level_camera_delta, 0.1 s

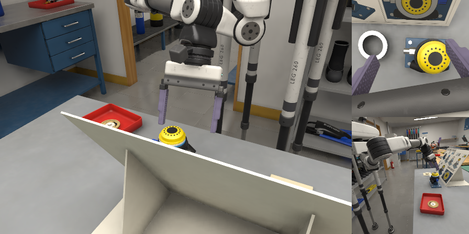R 15 320 485, -15 91 -40, -97 -5 24, 99. Camera 462, -1 53 85, 100 3 0

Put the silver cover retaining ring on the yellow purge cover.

R524505483509484500503
